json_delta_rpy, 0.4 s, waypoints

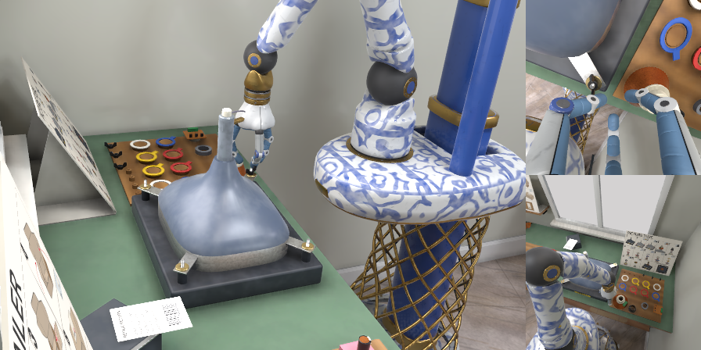R 348 -95 86, 1 0 -100, -10 -99 0, 34, tips 0 -19 144, 24 14 147, -24 14 147. Base. Camera 867 1087 711, -38 -81 -46, -92 39 8

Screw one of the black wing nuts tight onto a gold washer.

{"arm": {"position": {"x": -1.1, "y": 1.6, "z": -1.3}, "rotation": {"roll": 0.0, "pitch": 0.3, "yaw": 0.5}, "grip": 0.29, "thumb": {"thumb_x": 0.0, "thumb_y": -13.0, "thumb_z": 4.1}, "index": {"index_x": 0.0, "index_y": -0.1, "index_z": 0.2}, "middle": {"middle_x": 0.7, "middle_y": -0.2, "middle_z": -0.1}}, "base": {"forward": 0.1, "left": 0.1, "turn_left": 0.0}}
